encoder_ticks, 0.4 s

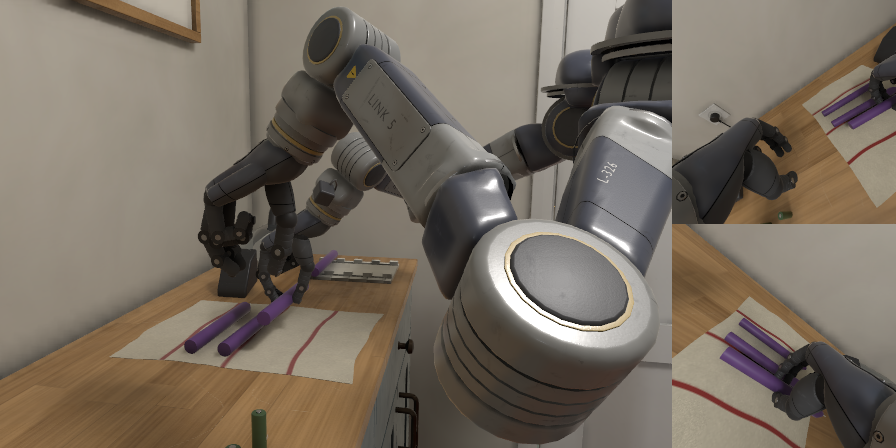R joints 19 66 -78 96 31 -90 67, 523 -18 939, 0 0 -100, 100 0 0, 16, tips 15 30 124, 24 61 126, 6 62 125, -10 42 56, -22 42 51. L joints 59 69 -61 117 58 -94 43, 469 224 1047, 0 -11 -99, -100 -1 0, 29, tips 15 -25 124, 24 -68 126, 7 -69 125, -10 -40 66, -22 -39 60. Torso joints 577. Base. Camera 240 751 1178, 25 -96 -16, -97 -25 0
2260,2795,1164,3135,2405,1027,2810,16,15,30,124,24,61,126,6,62,125,-10,42,56,-22,42,51,2725,2830,1358,3374,2704,976,2535,29,15,-25,124,24,-68,126,7,-69,125,-10,-40,66,-22,-39,60,577,0,0,2048

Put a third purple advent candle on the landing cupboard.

2210,2786,1161,3099,2385,1034,2833,1,16,44,120,23,54,123,6,56,122,-10,43,56,-21,41,51,2725,2830,1357,3375,2704,976,2535,29,15,-25,124,24,-69,126,7,-69,125,-10,-41,66,-22,-39,59,576,0,0,2048
